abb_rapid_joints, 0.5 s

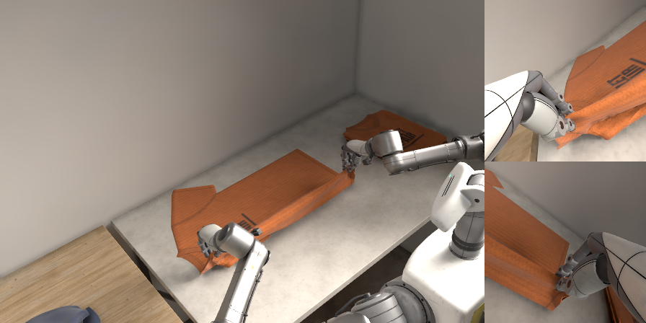R joints 51 74 -55 126 35 -67 73, 655 -295 90, 22 0 -98, 98 1 22, 0, tips 17 41 135, 26 54 136, 6 56 136, -11 51 132. L joints 37 64 -33 126 35 -78 60, 650 308 92, 22 0 -97, -97 -1 -22, 0, tips 17 -39 135, 26 -54 136, 6 -55 136, -11 -52 132. Torso joints 575. Base. Camera -275 799 1195, 66 -45 -60, -61 -79 -8
T_ROB_R: MoveAbsJ [51.4,74.3,-55.1,126.3,35.5,-66.9,72.9], vmax, fine, tool0;
T_ROB_R: g_MoveTo 0.0;
T_ROB_R: Set_thumb [16.9,41.3,134.9];
T_ROB_R: Set_index [26.0,53.9,135.7];
T_ROB_R: Set_middle [6.4,55.6,135.8];
T_ROB_R: Set_ring [-11.0,50.9,131.6];
T_ROB_L: MoveAbsJ [37.1,63.8,-32.8,126.2,34.8,-77.7,59.8], vmax, fine, tool0;
T_ROB_L: g_MoveTo 0.0;
T_ROB_L: Set_thumb [16.5,-38.6,134.5];
T_ROB_L: Set_index [25.9,-54.3,135.8];
T_ROB_L: Set_middle [5.6,-54.6,136.1];
T_ROB_L: Set_ring [-11.0,-51.8,131.7];
Set_torso [575.5];
Set_base [0.0,0.0,0.0];

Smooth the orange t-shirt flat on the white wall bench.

T_ROB_R: MoveAbsJ [41.6,77.1,-54.5,134.4,22.5,-66.6,79.8], vmax, fine, tool0;
T_ROB_R: Set_thumb [22.9,83.3,112.9];
T_ROB_R: Set_index [18.3,30.1,123.2];
T_ROB_R: Set_middle [5.5,42.8,128.8];
T_ROB_R: Set_ring [-11.0,51.6,131.6];
T_ROB_L: MoveAbsJ [26.5,65.1,-31.8,134.6,24.0,-75.8,64.1], vmax, fine, tool0;
T_ROB_L: Set_thumb [22.3,-79.8,113.0];
T_ROB_L: Set_index [18.8,-29.5,122.8];
T_ROB_L: Set_middle [5.4,-40.9,128.6];
T_ROB_L: Set_ring [-11.0,-51.4,131.6];
